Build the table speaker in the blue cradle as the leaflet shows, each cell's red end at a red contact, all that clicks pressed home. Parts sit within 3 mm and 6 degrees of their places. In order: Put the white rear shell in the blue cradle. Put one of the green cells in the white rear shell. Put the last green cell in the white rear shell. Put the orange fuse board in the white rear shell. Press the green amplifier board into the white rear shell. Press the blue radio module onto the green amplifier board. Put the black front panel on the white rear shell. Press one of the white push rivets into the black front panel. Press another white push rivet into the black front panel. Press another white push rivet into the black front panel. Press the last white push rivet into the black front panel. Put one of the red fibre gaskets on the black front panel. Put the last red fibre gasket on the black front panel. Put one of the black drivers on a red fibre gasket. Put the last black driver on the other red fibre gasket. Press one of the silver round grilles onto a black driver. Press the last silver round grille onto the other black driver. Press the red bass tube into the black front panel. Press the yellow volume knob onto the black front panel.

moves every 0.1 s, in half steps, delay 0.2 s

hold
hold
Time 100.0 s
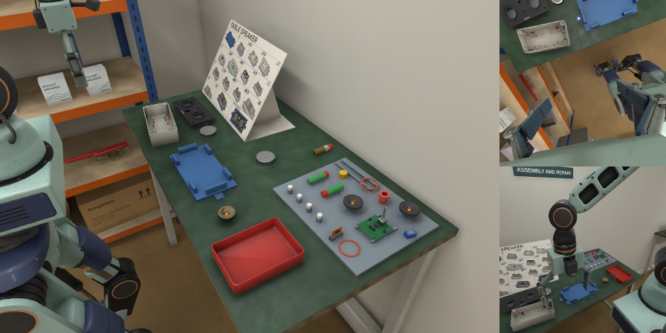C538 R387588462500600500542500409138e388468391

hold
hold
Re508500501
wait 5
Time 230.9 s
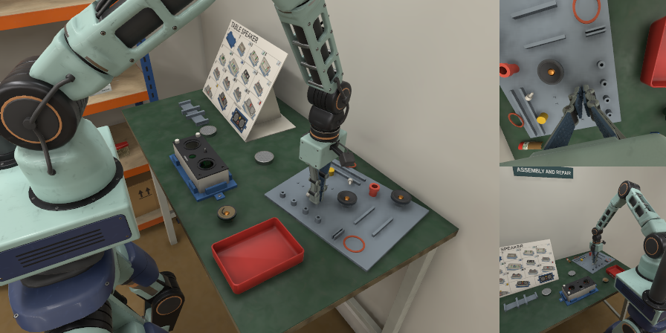C538 R536651412500600500426500433004e497509380

hold
R500500500500500500516
hold
hold
hold
hold
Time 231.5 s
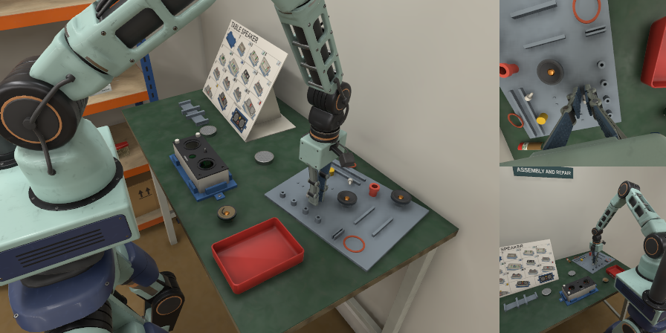C538 R536651411500600500426500433021e497509380

hold
R500498500
R500492500
R498486502
R495480507
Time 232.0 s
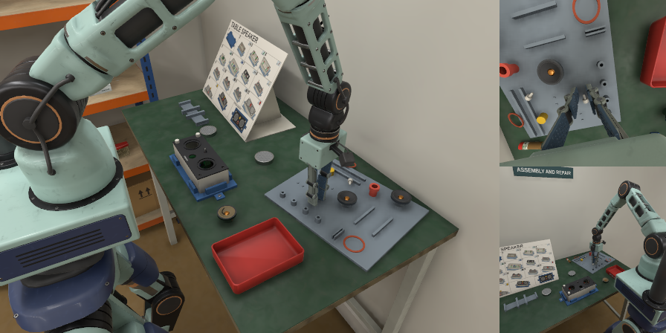C538 R536650411500600500426500433022e497509380

R495480507
hold
hold
hold
hold
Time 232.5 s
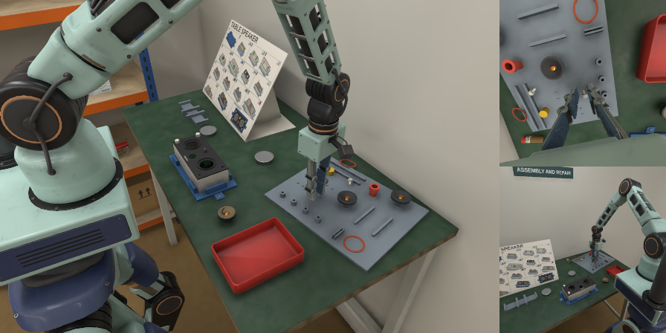C538 R536647412500600500426500433022e495506380

hold
R496498503490498490500
R493496505480498481500
R490494510471498473500
R489496508466498470500
R490498512463498466500e411512646
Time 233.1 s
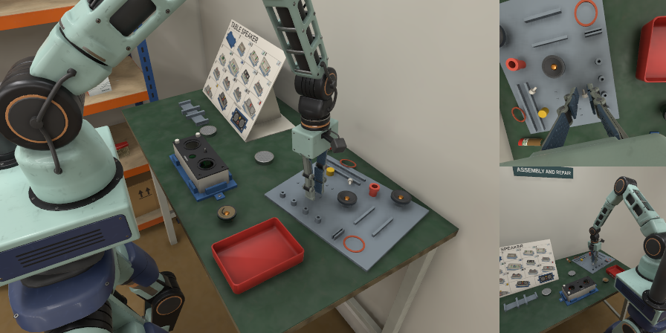C538 R534647413512599488427500432022e488503395

R490500510463498464500
R491502508463496464500
R491502508463496466500
R494504509468498469500
R495506505475498476500
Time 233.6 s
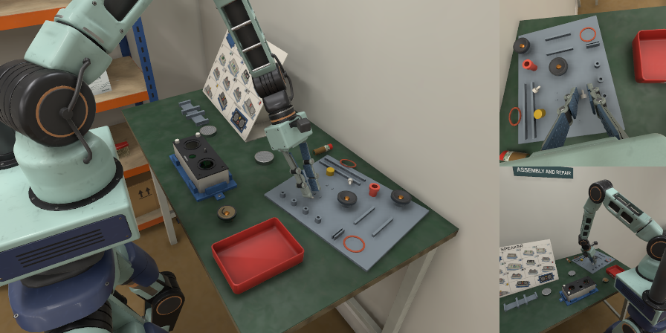C538 R532647416541581458428500430022e464513431

R496504503487498486500
hold
hold
hold
hold
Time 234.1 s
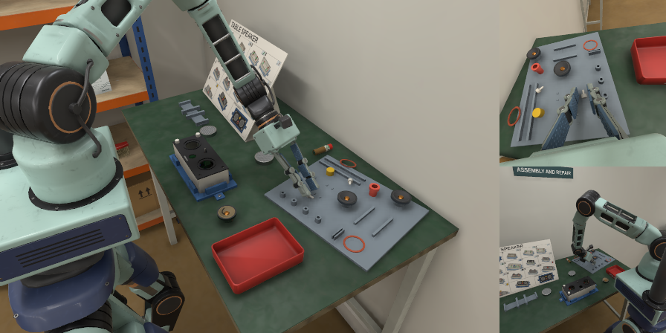C538 R531647417550571450429500429022e455521440

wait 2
R500506500500500498500
R500512502
R501514504
R500512502
R500510500
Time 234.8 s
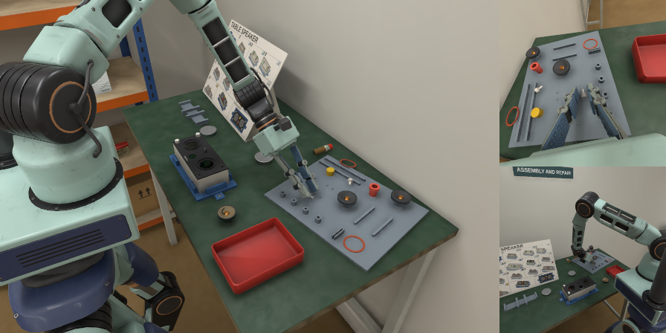C538 R531649418550570450429501429022e455523441

R500508500
hold
R500504500
hold
hold
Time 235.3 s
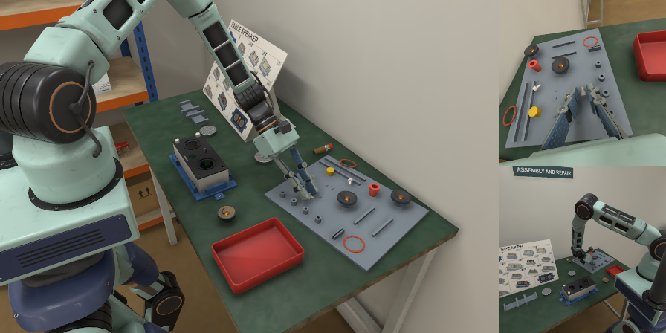C538 R531651418551570450429501429022e455525441

R500504500500500500490
R500504500500500500490
R500504500500500502490
R502502502500500502485
hold
hold
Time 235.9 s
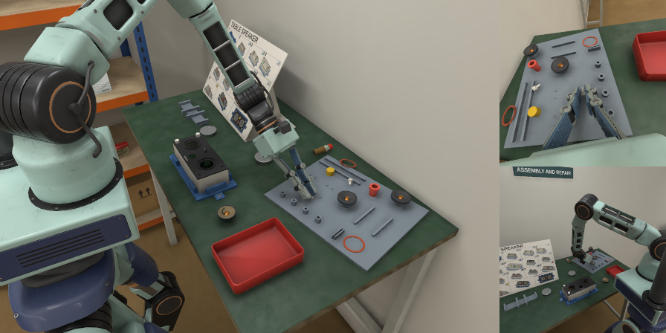C538 R531651418550570450429500430012e455525441

hold
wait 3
R500500498
R500498498
R500490500
R500480500
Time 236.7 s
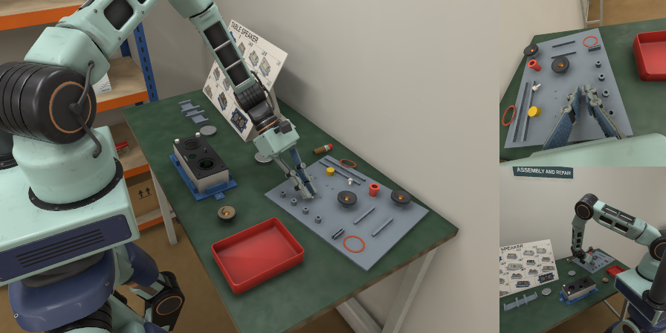C538 R531651418550570450429500429012e455524441

R500472500
R500468500
R500474500
hold
R500498500
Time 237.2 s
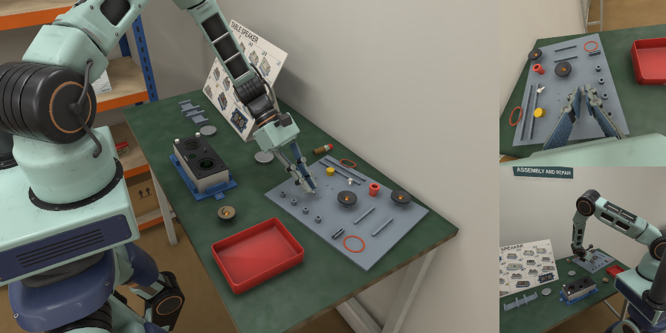C538 R531644417550571450429500429012e454518439

hold
hold
R499494496510502508500
R500488490522502520500e550438438
R501486482532502529500e572418405
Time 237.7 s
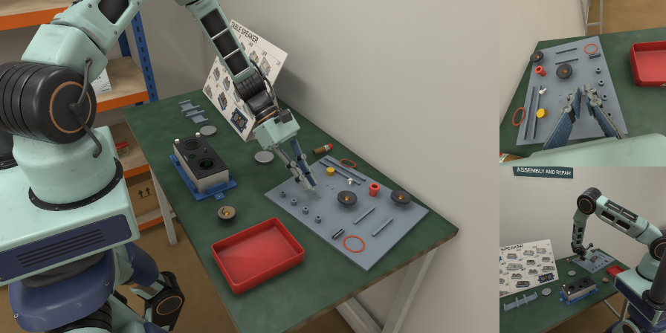C538 R531643417548573451429500430012e455516437

R500486480537502534500e580420384
R500486480539502537500e582432369
R502488477542502539500e583448357
R504492477541502537500e582468349
R504496477541502537500e578488347
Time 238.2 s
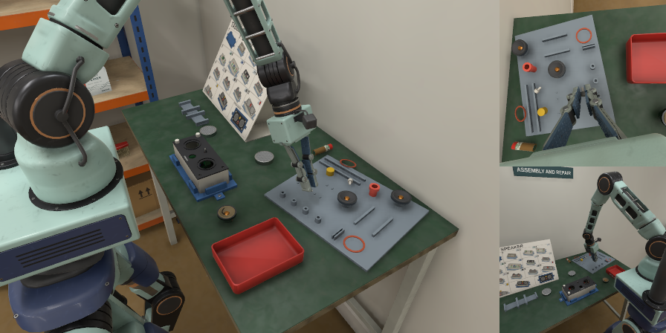C538 R531640412522595479427501431012e475498407

R502500477542502539500e572510351
R502504477544502541500e572532349
R504510475546502542500e571556345
R504514475548502542500e564578352
R502516477546502540500e554594372
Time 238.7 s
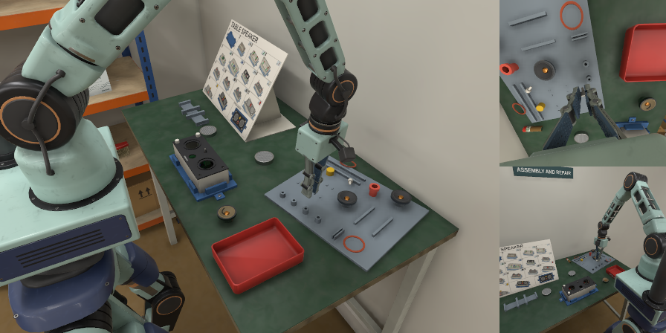C538 R531640405486598517425501433012e494502368

R500518480541502537500
R499518482536502532500
R499520484532502529500
R500516488524502520500
R499508494512502510500
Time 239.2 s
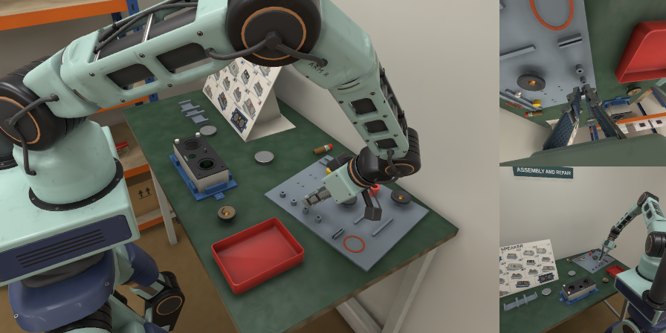C538 R532645400458576550424501435012e505528342

hold
hold
hold
hold
hold
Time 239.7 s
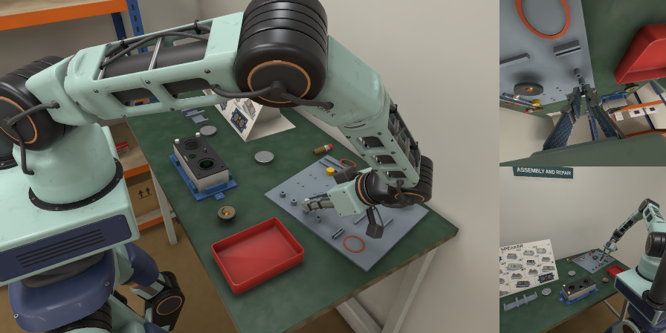C538 R531646399455571554424501435012e506533340

hold
R498506500
R496512501500498502500
R496512501
R500508500
R500508500
R500508500
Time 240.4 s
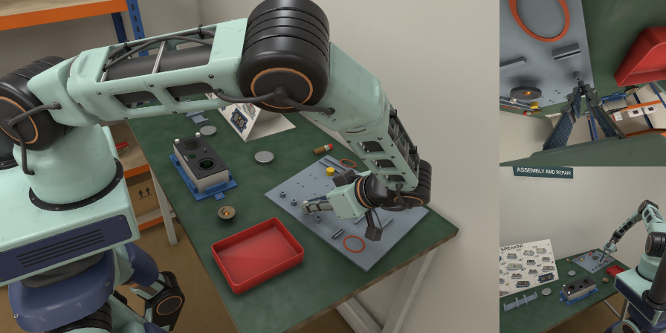C538 R531648399454570554424500435012e507535340

R500508500
R500508500
hold
hold
R500500500498500500500
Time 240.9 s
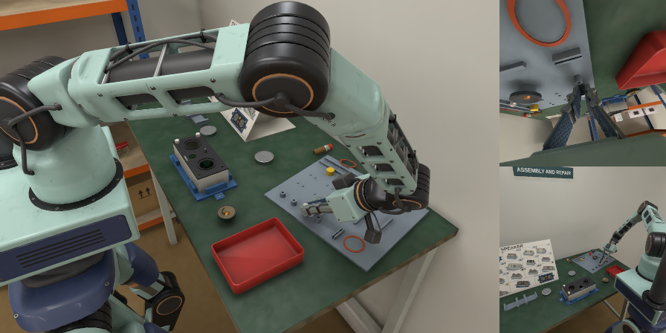C538 R531650399454570554424500435012e507536340

hold
hold
R500500500500500500513
hold
hold
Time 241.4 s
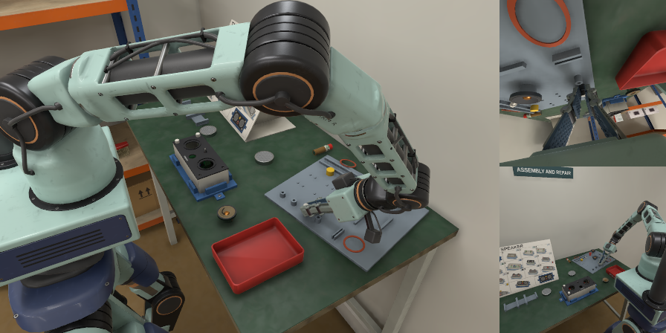C538 R531650399454571553424500435012e507536341

hold
hold
hold
R500488500
R500468500
R500460500499498494500
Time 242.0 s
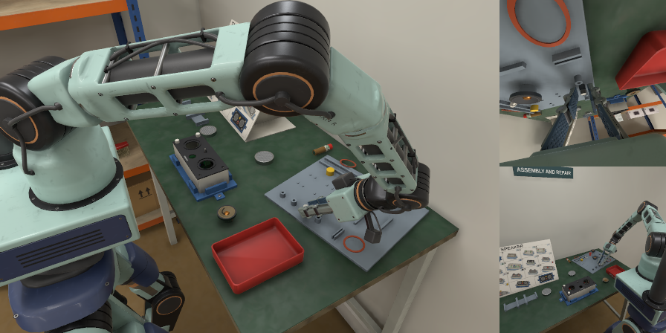C538 R531649399454571553424500435025e507535341

R498468500495492485500
R496478503487482472500
R495484507478474457500
R492490510473466450500
R491492508468462449500
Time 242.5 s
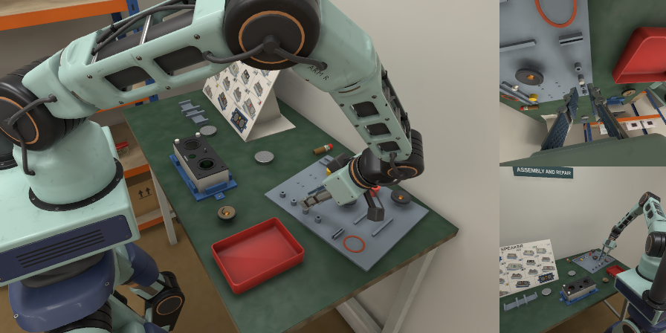C538 R530641400465584541433508426025e502518346

R493494507467460453500
R495496507466460457500
R495498507470468467500e462458594
R497500507478478478500
R498502502488488490500
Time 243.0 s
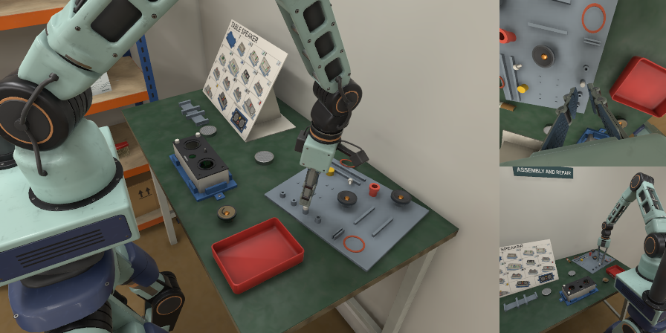C538 R528640402495600506467504406025e490498371

R500500500
R500500498498500498500
hold
hold
hold
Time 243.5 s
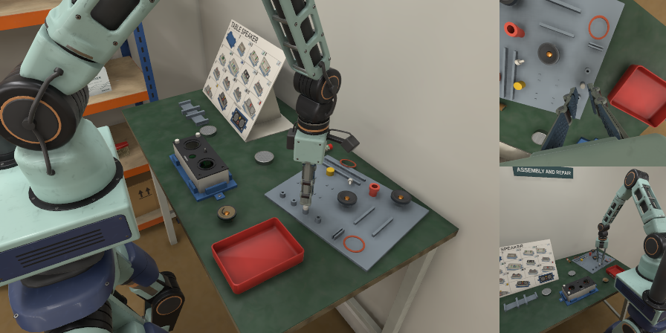C538 R528640402501600500472500404025e488496377

R500518500
R500536500
R500538500
R500528500
R500514500
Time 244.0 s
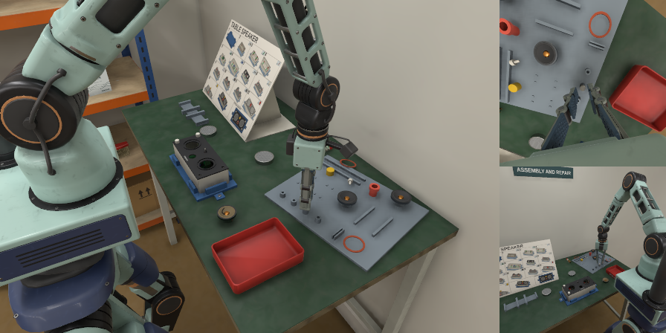C538 R528646402500600500472500404025e491500378

hold
hold
hold
R500500500500500500475
hold
hold
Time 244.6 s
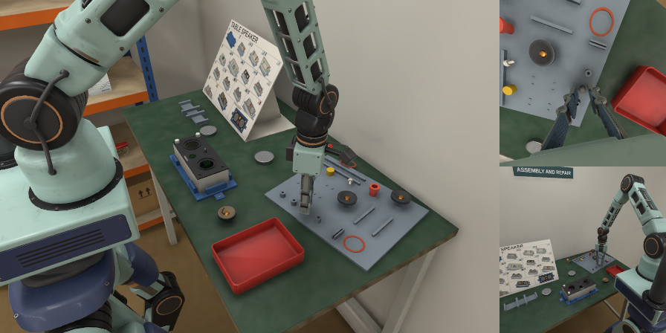C538 R528648402500600500472500404024e492501379

hold
hold
hold
R500488500
R500468500
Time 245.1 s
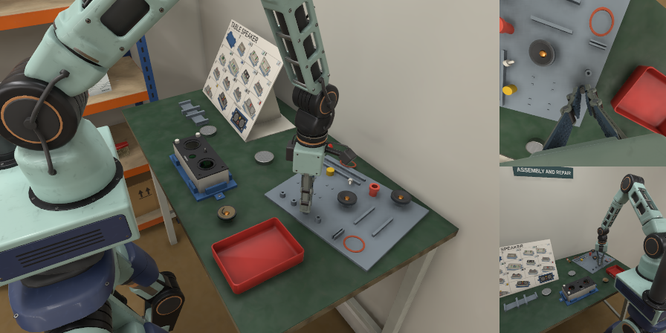C538 R528648402500600500472500404011e492501379

R483450505500492500500
R454440515500480502500
R423438526500466500500
R401450535498456500500
R389462537498450502500
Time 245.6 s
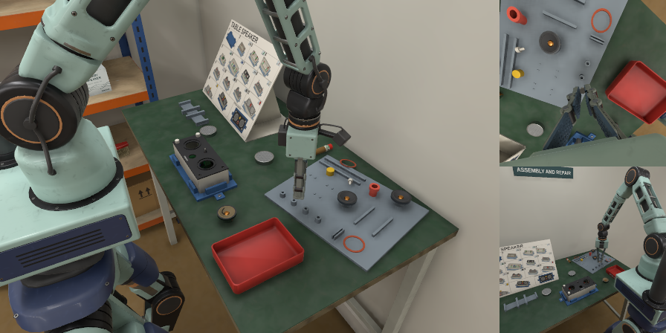C538 R519635405501600500486500401011e482490377

R385472537498448502500
R385480537500446502500
R381486540500446502500
R381492538500446502500
R385496537500448502500
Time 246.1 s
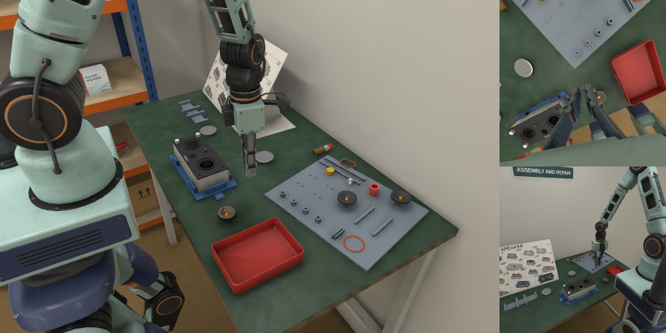C538 R488627416501600500535499406011e465479382

R393502536500452502500
R416508530500462502500
R442516519501474504500
R473524509500488502500
R492522501
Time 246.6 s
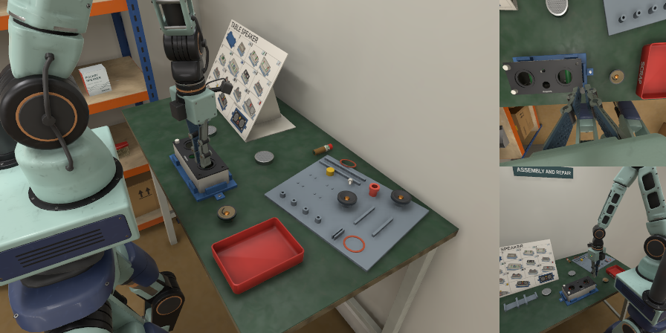C538 R463628424501600500568499427011e456478390

R498510500
hold
hold
hold
hold
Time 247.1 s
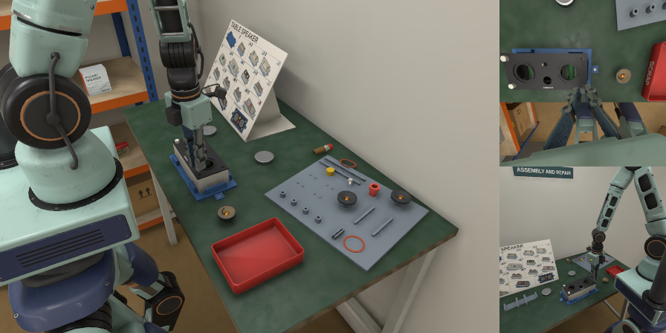C538 R462631425500600500569500428011e457479394

R503508504
R503516506
R501522504
R498520500
R500512500
hold
R500500500
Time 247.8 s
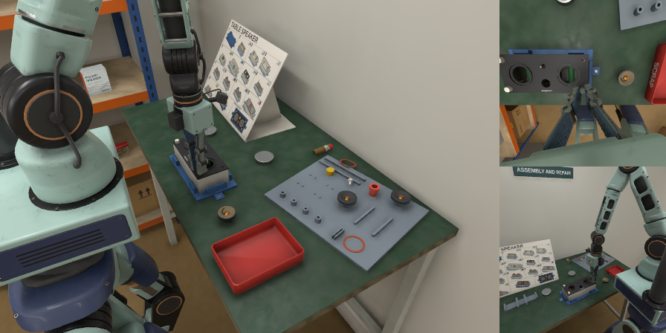C538 R462636425500600500569500428011e458482399

hold
R500502500
R500510500
R500520500
R500526500
R500526502
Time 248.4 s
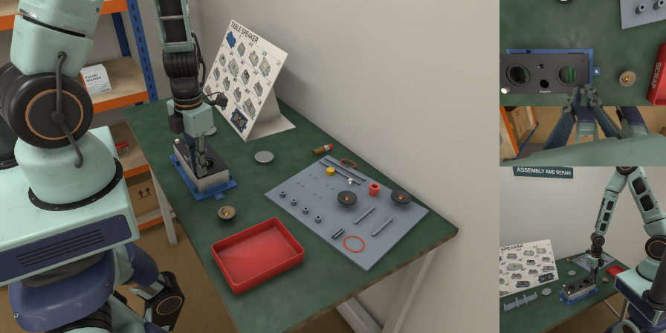C538 R462637425501600500569500428011e458483401

R500528502
hold
R503502504500500500500
hold
hold
